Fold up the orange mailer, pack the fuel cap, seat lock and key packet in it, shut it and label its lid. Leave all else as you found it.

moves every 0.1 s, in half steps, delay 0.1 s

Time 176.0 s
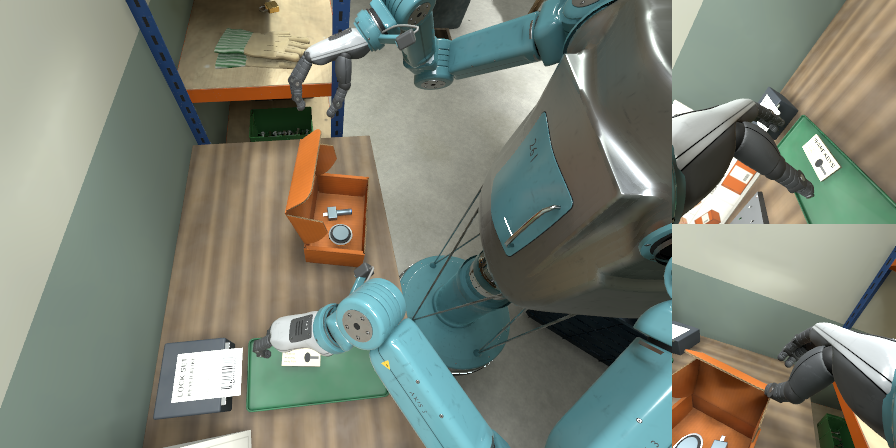C560 R493599370477589460403479509040t515519625i522575625m504575625e561614426 L487645271500599486600500501096t515509624i521397625m504398625e558610224

L500500500500500500500
L500516500
L500544500
L499566499
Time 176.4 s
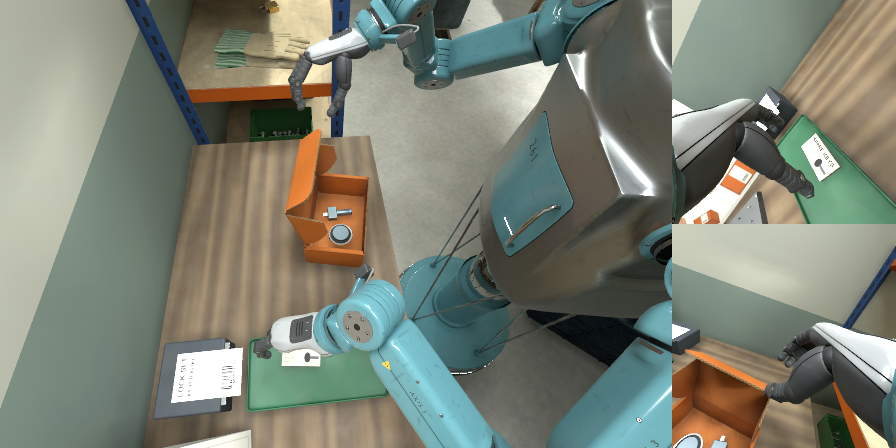C560 R493599370477589460403479509040t515519625i522575625m504575625e561614426 L487648271500599486600500501096t515509624i521397625m504398625e559610224

L497572500e513518505
L497562500
L500546500
L501534499
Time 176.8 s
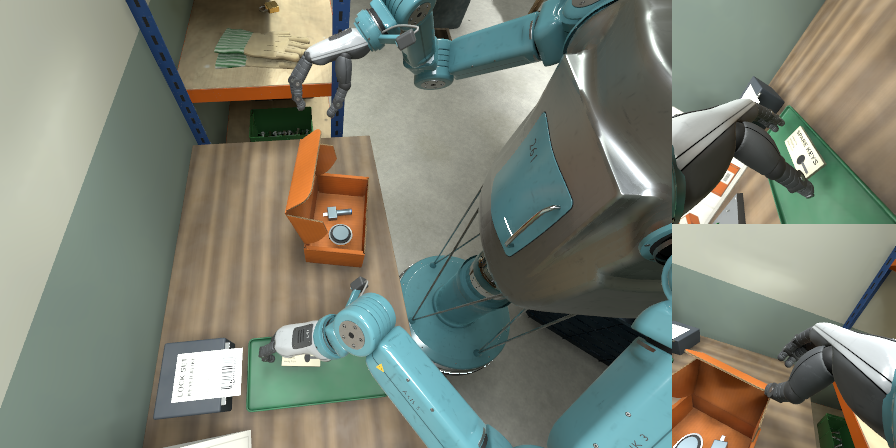C560 R493599370477589460403479509040t515519625i522575625m504575625e561614426 L486661271500599486600500501096t515509624i521397625m504398625e561614225

L501530499
L500524500
hold
hold
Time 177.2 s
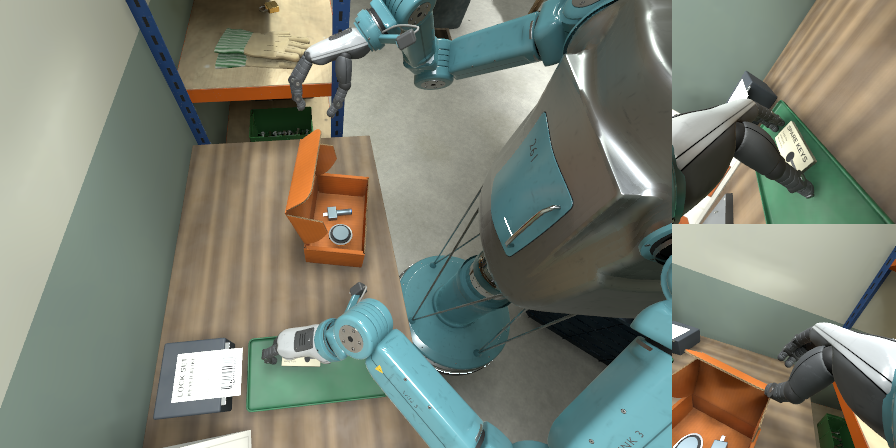C560 R493599370477589460403479509040t515519625i522575625m504575625e560614426 L486666271500599486600500501096t515509624i521397625m504398625e563616226

hold
Lt500494500i500506500m500505500
hold
Lm500505500
Lt500496500i500506500m500505500
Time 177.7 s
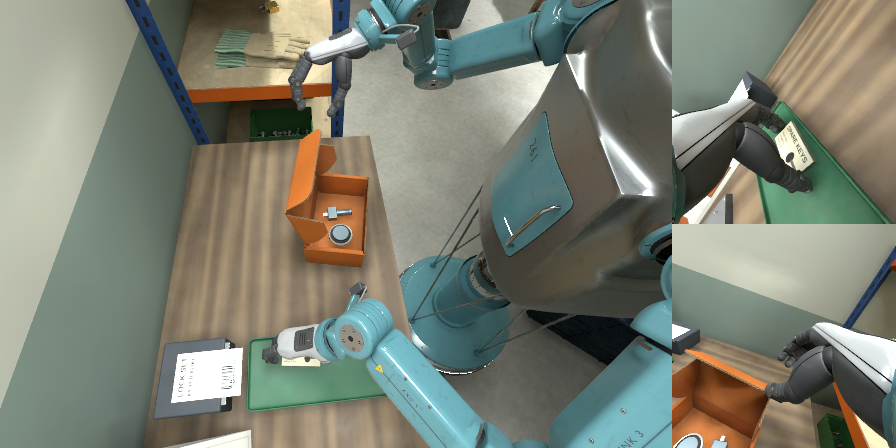C560 R493599370477589460403479509040t515519625i522575625m504575625e560614426 L486666271500599486600500501087t515503624i521402625m504402625e563616226

Lt500494500i500507500m500505500
Lt500494500m500505500
Lt500495500i500507500m500505500
Lt500495500i500508501m500505500
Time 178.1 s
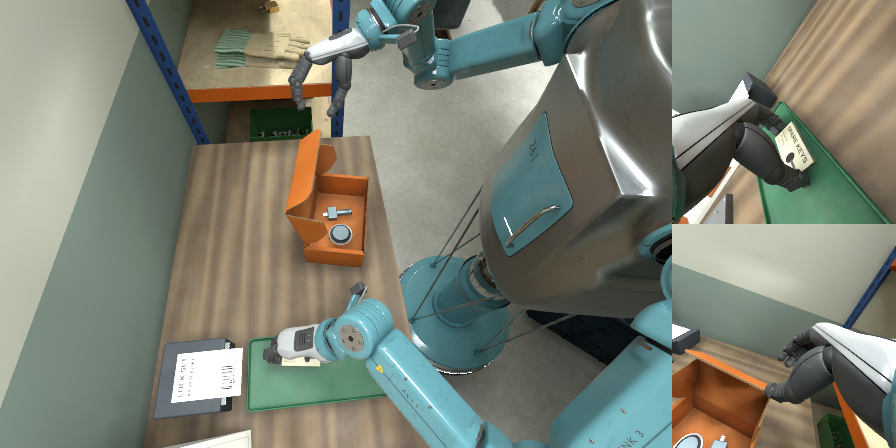C560 R493599370477589460403479509040t515519625i522575625m504575625e561614426 L486666271500599486600500501077t515499624i521406625m504407625e563616226

Lt500499500m499500500
Li500508501m500499500
Lt500495500i500504500m500501500
Lt500489500i500506500m500504500
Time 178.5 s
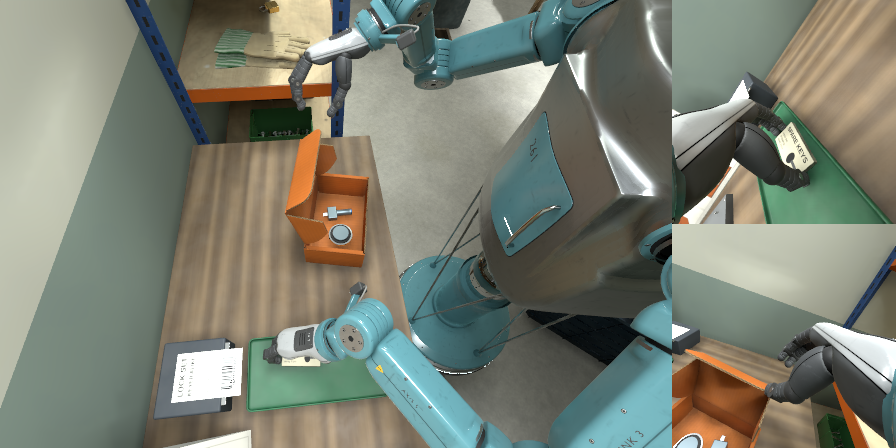C560 R493599370477589460403479509040t515519625i522575625m504575625e561614426 L486666271499599486600501501073t515497624i521410625m504409625e563616226

Lt501485500i500509500m500505500
hold
L503488500499504499500i500511500m500506499
L503462500499512499500t500487500m500506500
L503440506500520500500
L512436516501526499500
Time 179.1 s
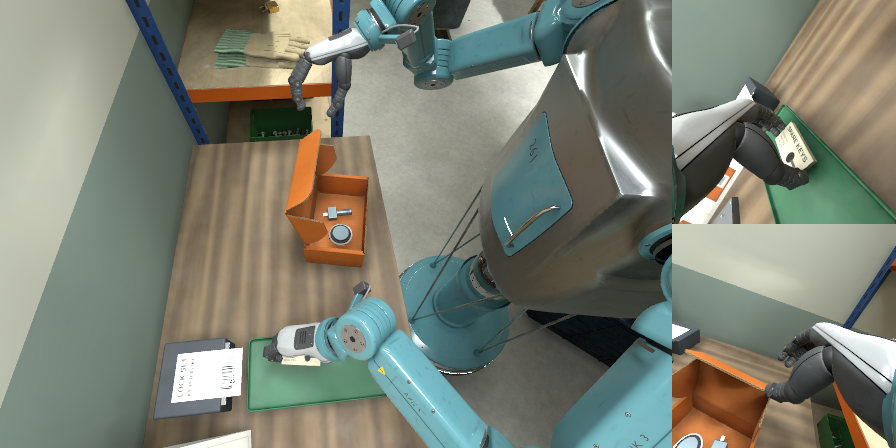C560 R493599370477589460403479509040t515519625i522575625m504575625e560614426 L486661271499599485600500495071t515496624i521411625m504410625e562615225

L527446532501536499500
L541456549500546500500
L551464562500552500500
L555468569500556500500
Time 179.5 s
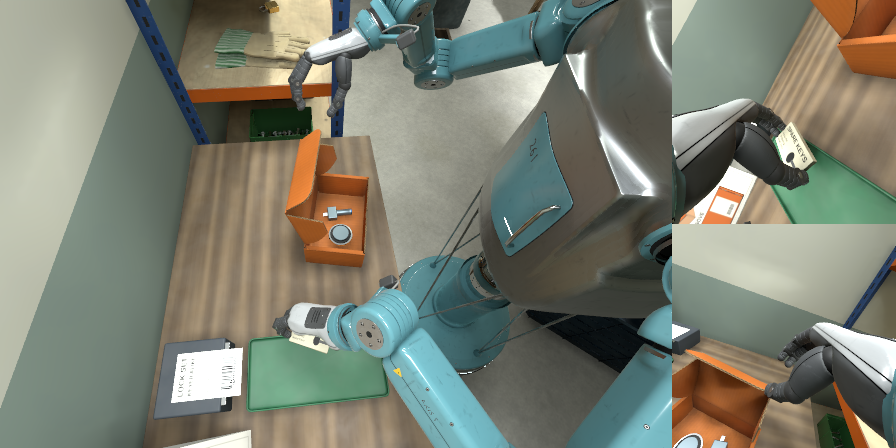C560 R493599370477589460403479509040t515519625i522575625m504575625e560614426 L493650279495599486594500467071t515496624i521411625m504410625e562609220

L556470571501556499500
L556470571501556499500
L550474576499556499500e474492513
L544482587500556500500
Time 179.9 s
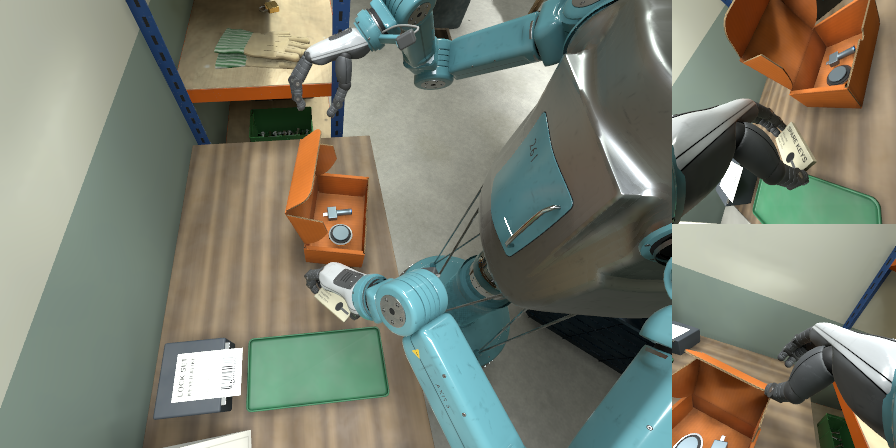C560 R493599370477589460403479509040t515519625i522575625m504575625e560614426 L504644294490599489574500432071t515496624i521411625m504410625e561607219

L534488597501554499500
L526494605501552499500
L514498608501548499500
L503502610501540499500
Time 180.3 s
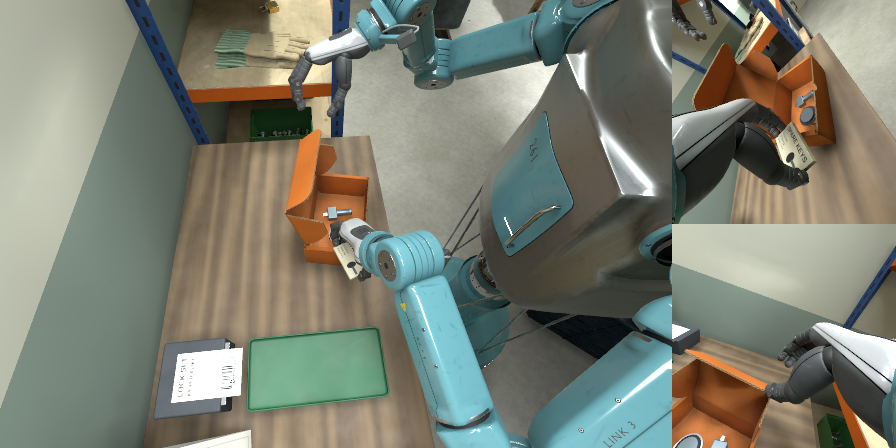C560 R493599370477589460403479509040t515519625i522575625m504575625e561614426 L511642316487599494542500409071t515496624i521411625m504410625e552609229

L493504609500534500500
L489508604500528500500
L484528590500522500500
L480556572500512500500
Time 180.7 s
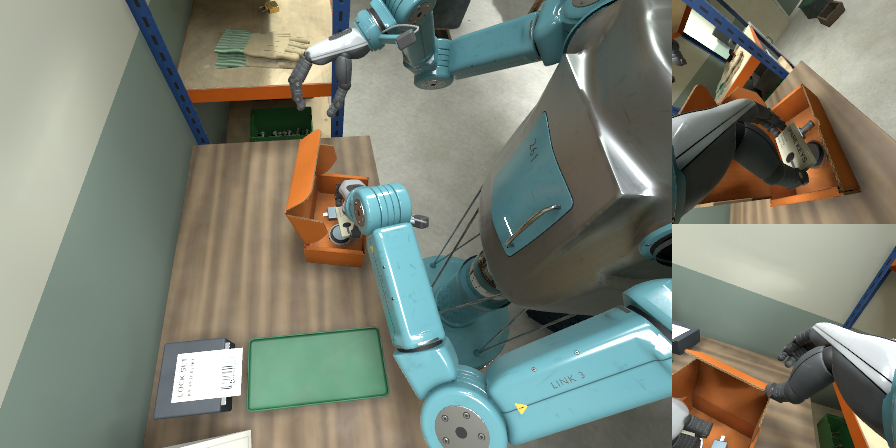C560 R493599370477589460403479509040t515519625i522575625m504575625e561614426 L509644338487599497519499402071t515496624i521411625m504410625e541612248

L482572548501506501500
L491570522
L497558503
L500540497
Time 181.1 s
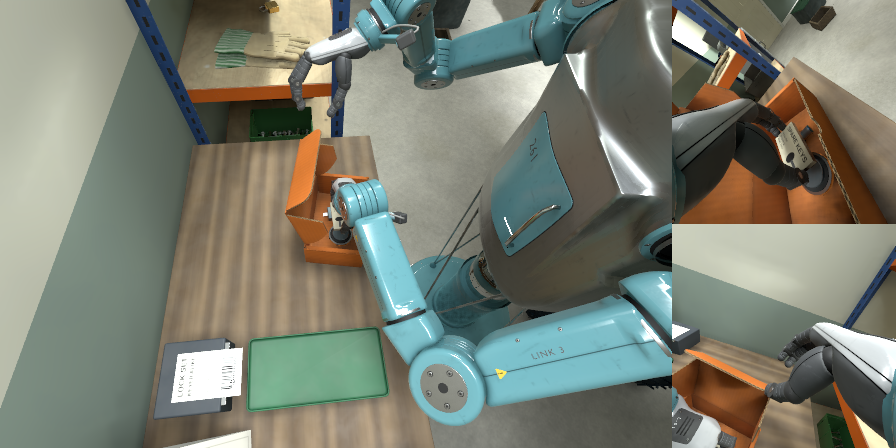C560 R493599370477589460403479509040t515519625i522575625m504575625e561614426 L506657347486599497515499401071t515496624i521411625m504410625e541616258

L501526499
hold
hold
hold
R485504484501500501500t500497500i500502501m500502500 Lt501490500i500507500m500503499
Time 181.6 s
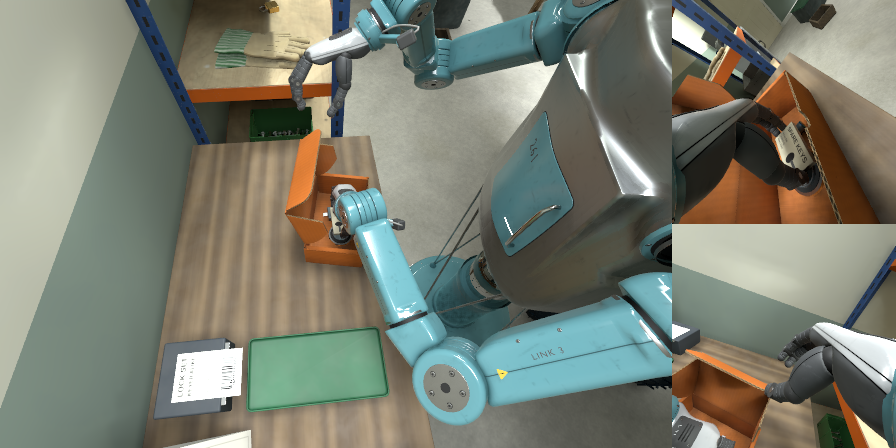C560 R493599370477589460403479509040t515519625i522575625m504575625e561614426 L506661347486599497515500401071t515496624i521411625m504410625e543618258

R471506470500500503500t500492500i500508501m500508500 L499500499t500497500i500502500m500501500
R463508461500500506500t500491500m500508500 L499494499t500501500i500499500m500499500
R466508461 L500482497t500501500i500499500m500499500
R466508461501500504500 L507448493t500501500i500498500m500498500
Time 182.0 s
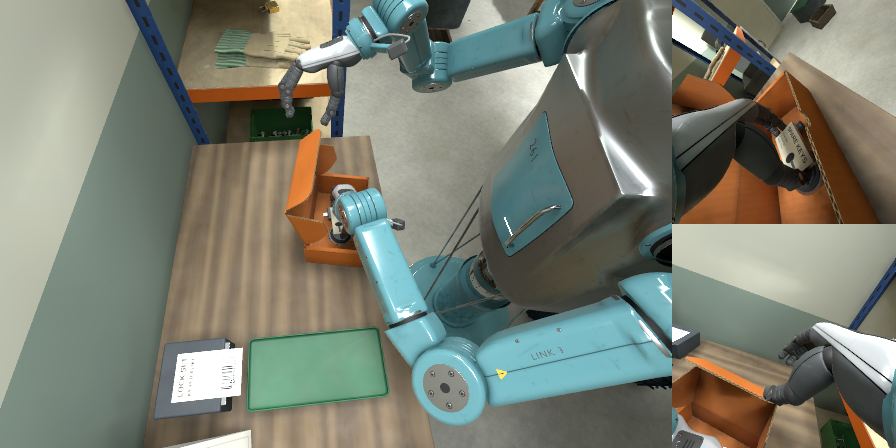C560 R489600366476588460403478509049t515515625i522579626m504579625e558614422 L506661346486599497515499401072t515497624i521410625m504410625e542618258

R464508462500500506500 L512420483500498500500t500502500i500498500m500497500
R464508462500500506500 L516420465500490500500t500505500i500494500m500494500
R466508461500500506500 L523440448500480500500t500507500i500493500m500493500
R466508461501500504500e482486481 L523460443500466500500m500496500
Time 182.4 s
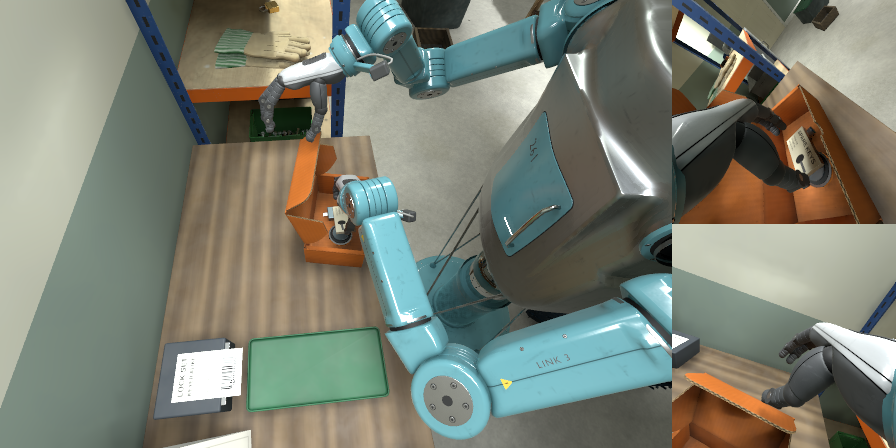C560 R480602357473588460404474509057t515511625i522583626m504583625e555614415 L508648343486599497518500402079t515500624i521407625m504406625e541614254

R467506465501500504500e482478492 L521476450500458500500t501502500m500498500
R479504478e487484498 L512488472500470497500
hold
L500500500500498500500
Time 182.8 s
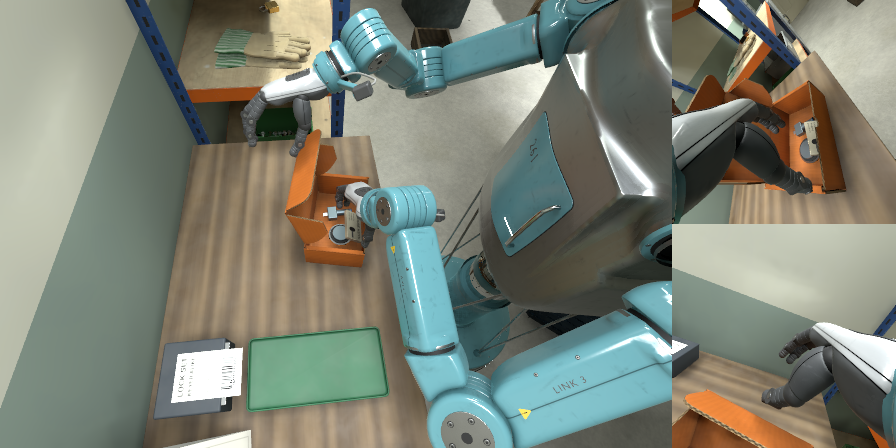C560 R474603349471587461404472509057t515510625i522583626m504583625e551610412 L512642333487599494541500409089t515505624i521401625m504402625e544614246

L500500500
hold
L503500483506494492500t500493500i500508500m500506500
R503504500 L511500454518484478500t500487500i500513500m500511500
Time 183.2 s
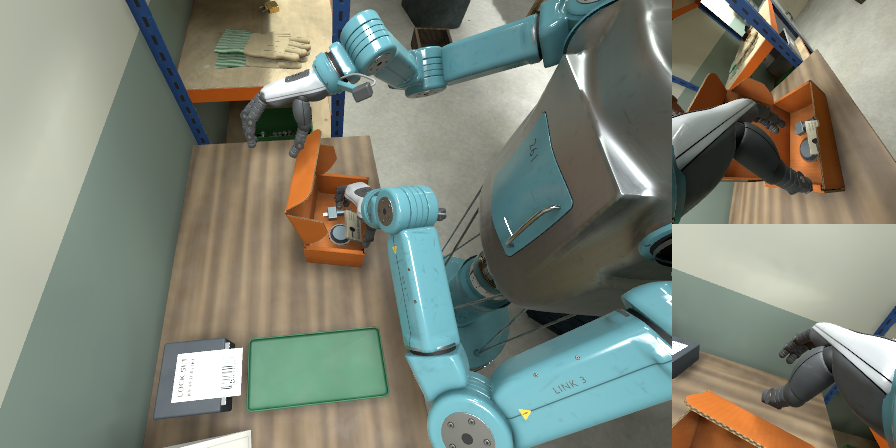C560 R474603349471587461404472509057t515510625i522583626m504583625e551610412 L512642333487599494542500409088t515505624i521401625m504402625e544615246

R504504499 L515500431526474470500t500487500i500514500m500512500
R506504497 L515500425531468465500t500487500i500512500m500512500e560488410
R506506500 L510502435528464468500t500494500i500506500m500506500
R506506500 L503504451522462474500t500495500i500505500m500505500
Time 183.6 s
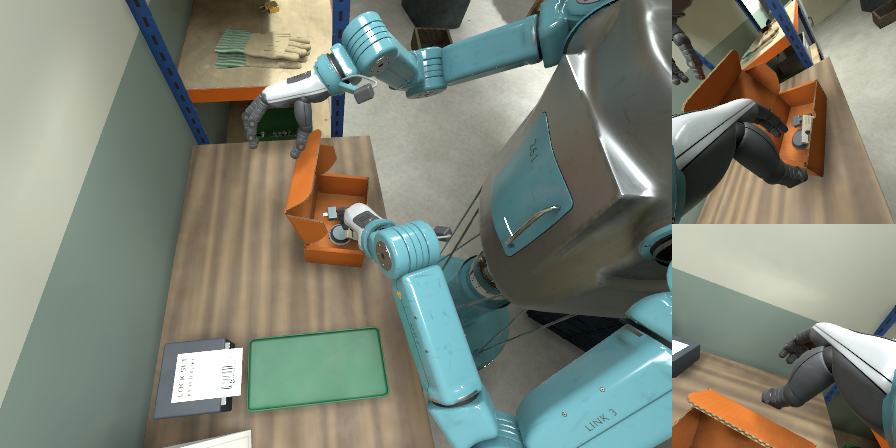C560 R475604349471587460405472509057t515510625i522583626m504583625e552611412 L516641321506599511557506418061t516491624i521416625m504414625e554614232

R506506500 L497506467516460479500t500499500i500501500m500501500
R506506500 L492506474512458480500t500495500i500504500m500502500
R504506502 L488506478512454483500t499500500i500500501m500501500
R504504499 L485506484509452486500t500496500i500503500m500502500
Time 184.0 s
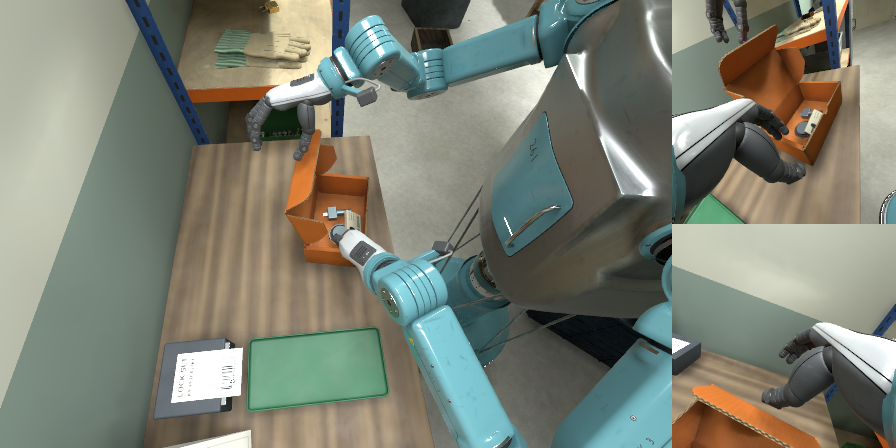C560 R476605349471587460404472509057t515510625i522583626m504583625e553612413 L516642314517595528579504439053t516487624i521420625m504418625e563613223

R504504499 L480508494507450487500t500501500i500499500m500502500
R506506500 L474508502506448492500
R506506500 L471508511503450494500t500501500
R506506500 L471510516502456496500
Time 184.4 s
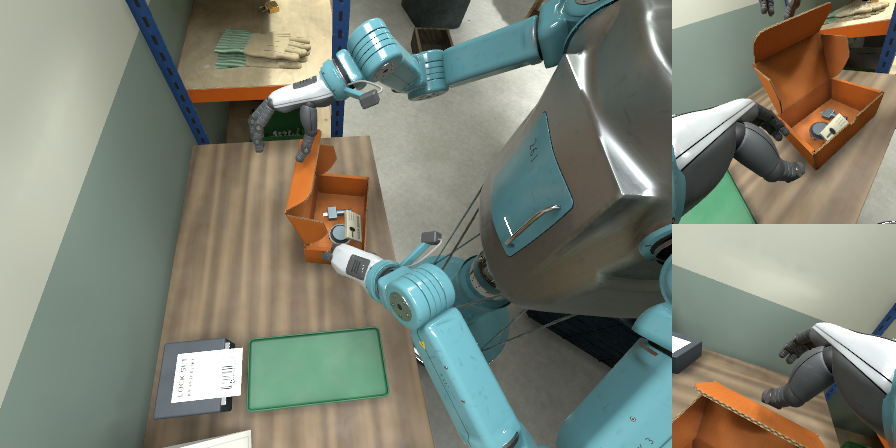C560 R477606349471587460405472509057t515510625i522583626m504583625e553613413 L512644312513591539596499471050t515485624i521421625m504420625e566618225

R504506499 L471512522500466497500
R504506499 L474514528499478499500
R506504500 L480516525500488500500
R506504500 L491520517
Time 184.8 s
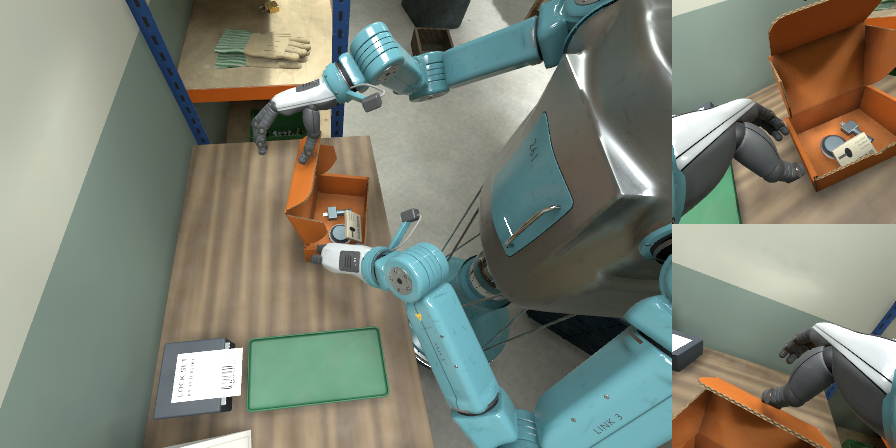C560 R478607349471587460404472509057t515510625i522583626m504583625e554614413 L505646317505591542600497496050t515486624i521421625m504420625e564625235

R516510499 L498520507
R535520497499500499500 L500520503
R550528494499500496500 L501518501
R554532493499500493500
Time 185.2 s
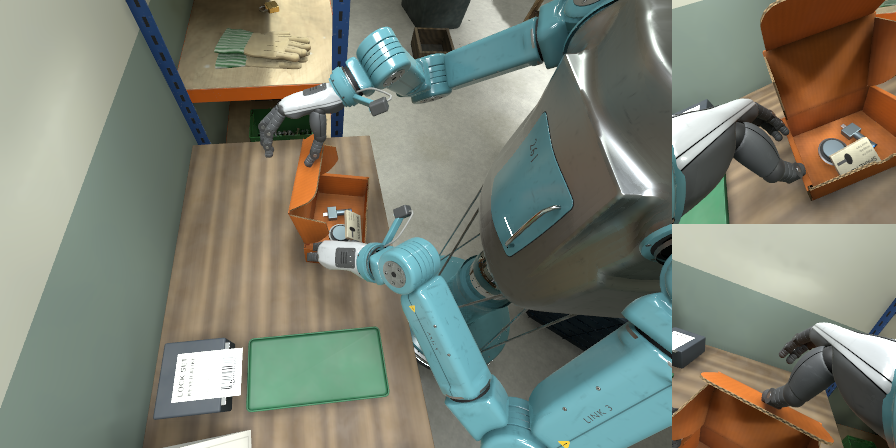C560 R481609349471587460404472509057t515511625i522583626m504583625e557616414 L504649319503590542600497498051t516486624i521421625m504420625e564627238

R552534494500500492500
R551534496499500490500 Lt498499501
R550536494499500487500t500498500 Lt498498501
R547540494499500484500
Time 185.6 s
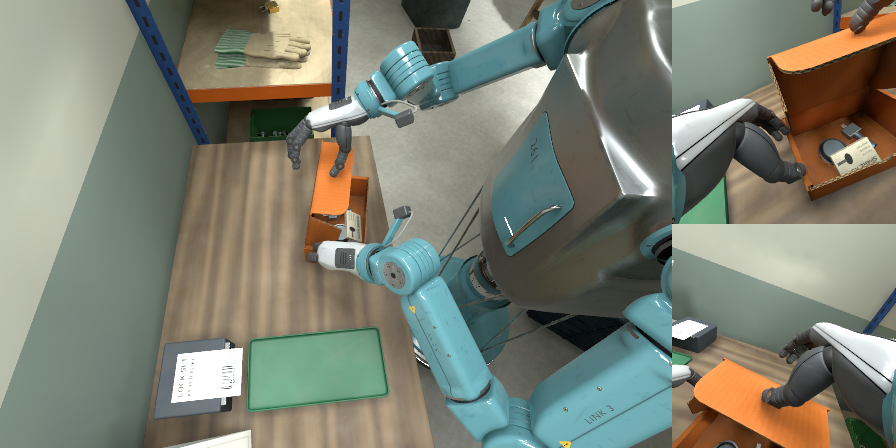C560 R494616348475588460403477509057t516511625i522583626m504583625e562622415 L504649319504590543600497498052t516487624i521421625m504420625e564627238

R541544494499500484500t499498500e521516505 Lt497498500
R537548495499500484500e522516506 Li501501501
R533554497499500487500e528520506
R530556497499500493500
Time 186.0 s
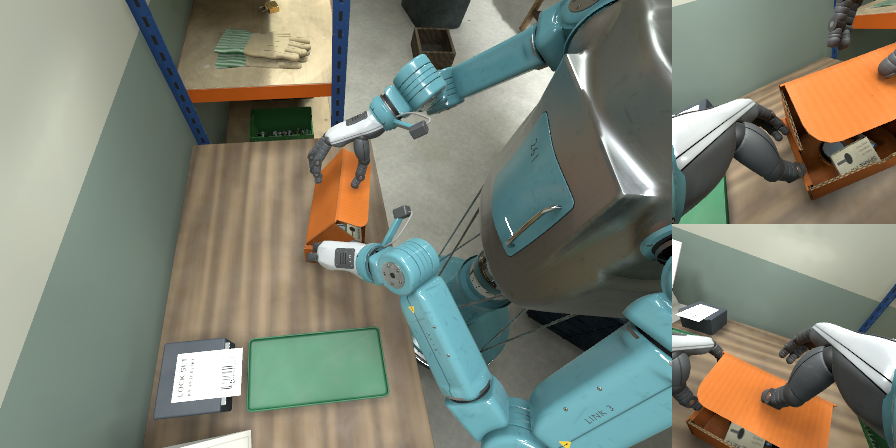C560 R504624347485590459401488510058t516510625i522583626m504583625e567626416 L504649319504590543600497498051t516486625i521421625m504420625e564626238

R523552498500500503500 Lt496498500
R514542500502500514500
R507536502502500523500 Lt496497500
R503534500502500526500t498502500
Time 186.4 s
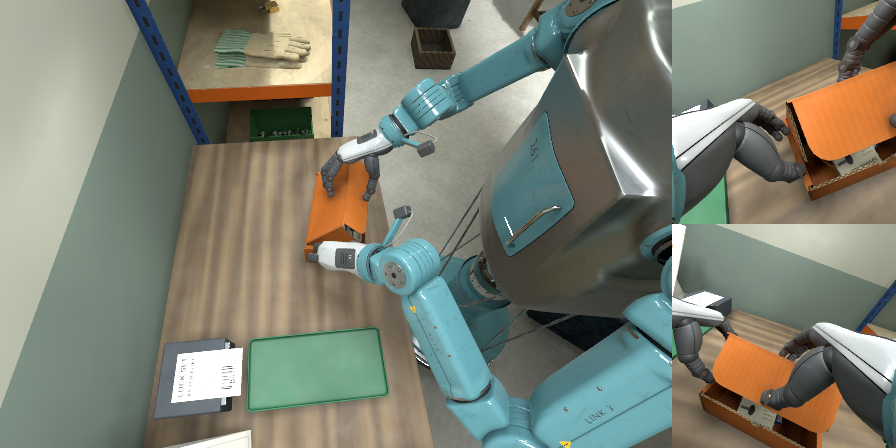C560 R509635346484590459401487509060t516508624i522583626m504583625e575631418 L504649319503590543600497498051t516487625i521421626m504420625e564627238

R503534500502500526500 Lt495497500i500500499
R503532500504500527500t499504500i499499500m500499500
R506530500503500530500t500508500i499496500m500497500
R511526500503500533500
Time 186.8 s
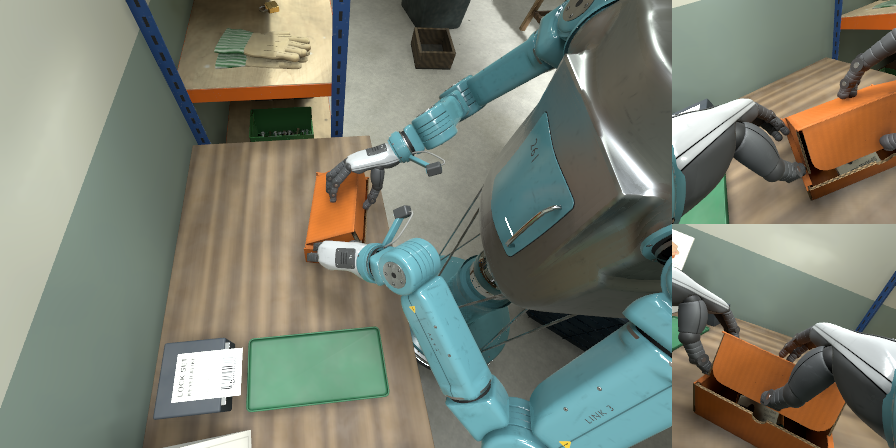C560 R510641346468586460405469509060t515508624i521583626m504583625e585635421 L504649319504590543600497498050t516486625i521421625m504420625e564627238

R518520499504500521500i500496499
R527512496501500501500i500497499m500495499e521504505
R530510497499500487500t499503499i500498499m500494499
R531520498498500483500m500494499 L501518501i500499501
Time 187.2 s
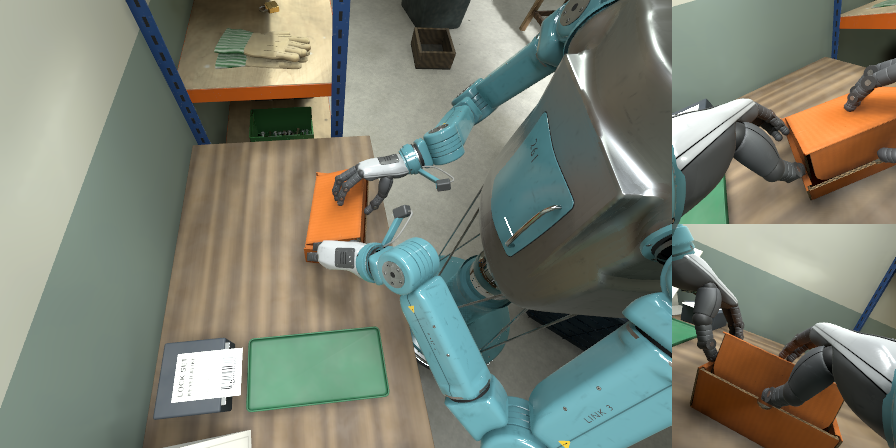C560 R513644346456582462411456508056t516512625i521580626m504585626e594637422 L504649319504590543600496498050t515486625i521421625m504420625e564627238

R526530498498500486500t500495500i500505501m500498500 Lt495497499
R518536496
R510532499i500504500
Rm500498499
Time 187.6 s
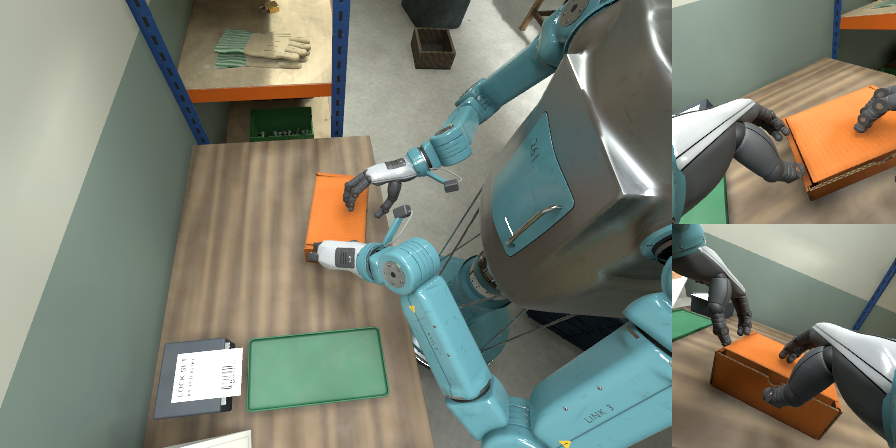C560 R520650345464585461407465509057t515512624i521582626m504585626e597638422 L504649319504590543600497498050t514486624i521422626m504420625e564627238

Rm500495500 Lt497497500
R497512500m499493500 Li500498500
Rm499492500 Lt498498500
R497504503503500494500t500503500i500497500m499495500 L504512499497502500500
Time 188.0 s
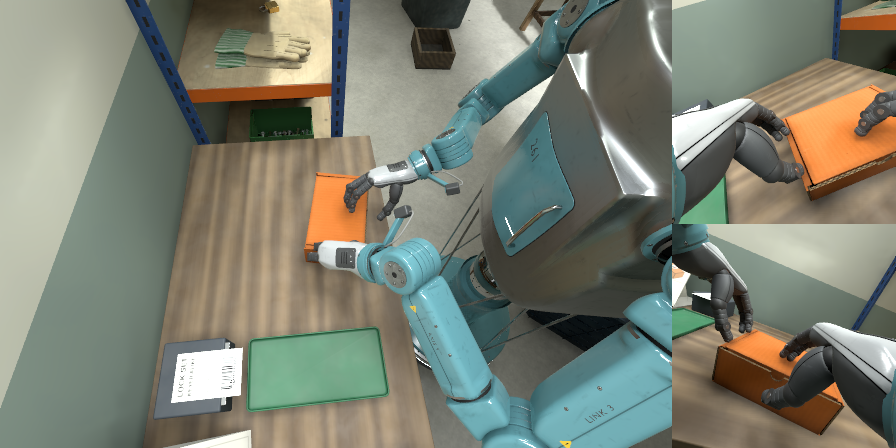C560 R520650345463584461407464509060t515510624i521583625m505588625e598638423 L504649319503590543600498498050t514485624i521422626m504420625e564627238

R498472516512498492500t500504500i500496500 L520482484491504508500
R496440531521492493500m499495500e447476523 L535450464484504518500i499499500
R492434538524482496500m500495500e435460539 L525434445481500526500t501501501
R486456538524474494500t500502500i500498500m500499500 L502446429479496528500t503502501i500501500
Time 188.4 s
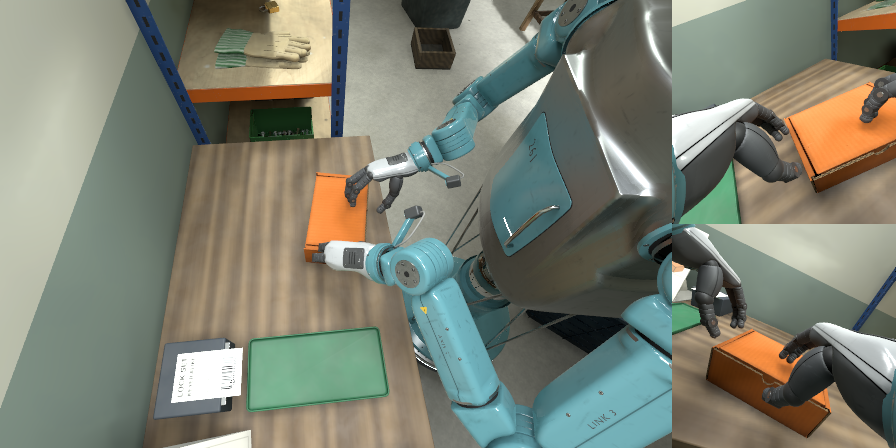C560 R520645349466588467406466504054t516513624i521580625m504583625e593636424 L508644315499593538600503496049t512483624i521420626m504420625e565625234

R478472540524466491500t500508499i500494500m500498500 L477462417479490528500t503502500
R473474545527460491500t499500500i500499500m500500501 L461472410481486529500
R473476547527458491500i500502500m500498500 L454476408481484532500e525460448
R475478546527456491500 L454476408481482532500e525458451
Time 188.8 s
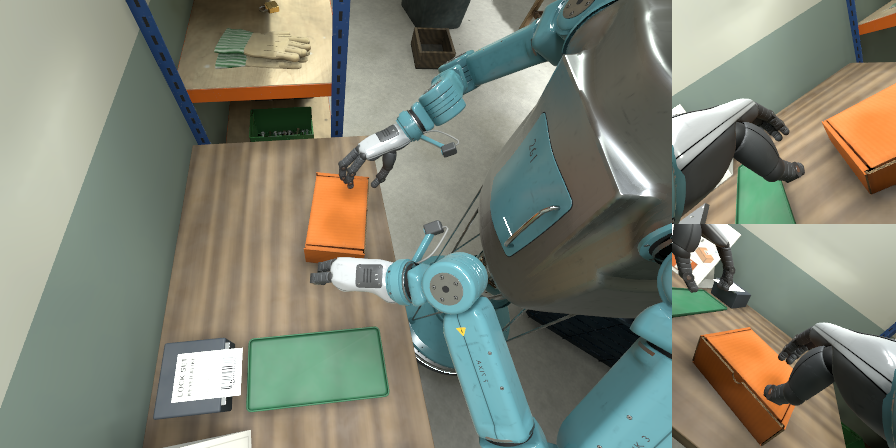C560 R517638357477595478407472476046t515518624i521576625m504581625e581624436 L504635298477595523597523501050t515485624i521420626m504420625e569618224

R473484542527452491500 L454476408481482532500
R475490538527450494500 L454478408479484531500
R478496532523452495500 L453484412481484532500
R482500525520456495500 L450492424484486532500
